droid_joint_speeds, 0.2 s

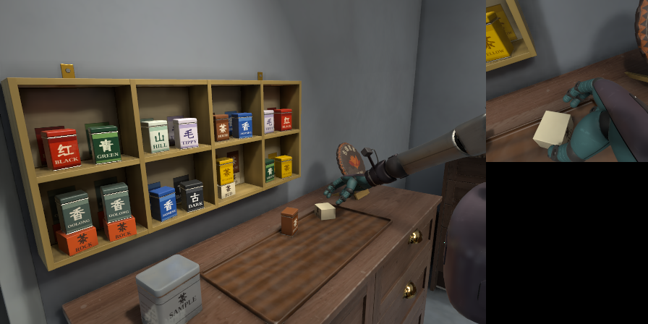R joints 79 97 59 50 -2 35 -32, 578 -435 874, 42 60 -68, 82 -58 0, 70, tips 15 5 125, 24 89 126, 7 89 125, -10 41 65, -21 39 59. Torso joints 797. Base. Camera 99 472 1241, 70 -68 -22, -70 -71 -4

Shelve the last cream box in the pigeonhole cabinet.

[-0.07, 0.15, 0.02, -0.08, 0.00, -0.06, -0.10, 0.27, 0.000, 0.000, 0.000, 0.000, 0.000, 0.000, 0.000, 0.000, 0.000, 0.000, 0.000, 0.000, 0.000, 0.000, 0.000, 0.000, 0.000, 0.000, 0.00]
